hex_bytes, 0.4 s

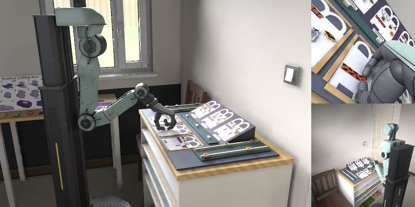R 46 608 1438, 4 98 -18, 98 0 22, 2, tips 22 41 129, 24 72 131, 8 52 86, -13 49 77. Base. Camera 619, -1 30 95, 100 2 0

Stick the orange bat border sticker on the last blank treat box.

8058057FD800800800F637FF7E98017F8827801800800800800800800800800800
